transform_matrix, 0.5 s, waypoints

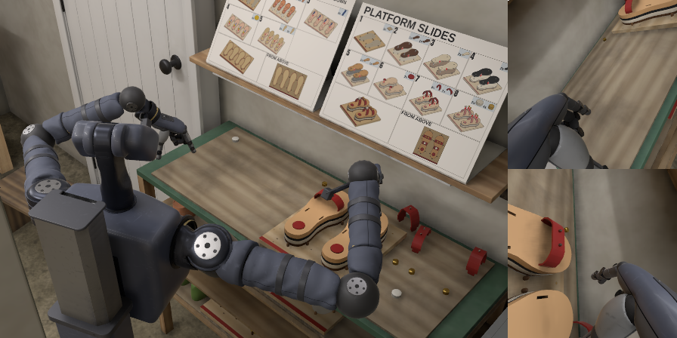R 496 -488 925, 30 -35 -89, 85 51 8, 96, tips 15 -12 123, 23 104 125, 6 106 125, -10 40 66, -21 39 59. L 492 110 921, 0 0 -100, -64 77 0, 63, tips 15 6 124, 15 -100 125, 6 -43 74, -10 -41 66, -22 -39 60. Base. Camera -837 -717 1991, 74 32 -59, 39 -92 -1
right matrix: -0.430 0.853 0.295 0.496 0.784 0.515 -0.346 -0.488 -0.447 0.083 -0.891 0.925; gripper: 0.096; thumb: 0.015 -0.012 0.123; index: 0.023 0.104 0.125; middle: 0.006 0.106 0.125; ring: -0.010 0.040 0.066; little: -0.021 0.039 0.059
left matrix: -0.767 -0.642 0.000 0.492 -0.642 0.767 -0.001 0.110 0.001 -0.001 -1.000 0.921; gripper: 0.063; thumb: 0.015 0.006 0.124; index: 0.015 -0.100 0.125; middle: 0.006 -0.043 0.074; ring: -0.010 -0.041 0.066; little: -0.022 -0.039 0.060
base: 0.000 0.000 0.000

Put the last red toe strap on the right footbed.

right matrix: 0.118 0.991 0.061 0.489 0.894 -0.079 -0.440 -0.622 -0.431 0.107 -0.896 0.890; thumb: 0.016 -0.013 0.123; index: 0.023 0.106 0.124; middle: 0.007 0.106 0.125
left matrix: -0.767 -0.642 -0.001 0.492 -0.642 0.767 -0.001 0.111 0.001 0.000 -1.000 0.921; thumb: 0.015 0.007 0.124; index: 0.015 -0.100 0.126; middle: 0.006 -0.044 0.074; little: -0.021 -0.039 0.060
